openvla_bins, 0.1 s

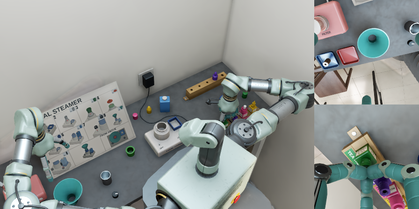R 319 63 1614, 2 63 77, 53 -66 53, 0, tips 0 -7 132, 6 4 134, -7 4 133. L -399 202 1261, 2 64 77, 70 -56 45, 142, tips 0 82 147, 71 -41 147, -71 -41 147. Base. Camera 1378, -2 -64 -77

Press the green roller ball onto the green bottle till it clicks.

128 130 130 128 128 128 0 128 128 128 128 128 128 128 128 128 128 128 128 128 128 128 255 128 128 128 128 128 128 128 128 128 128 128 128
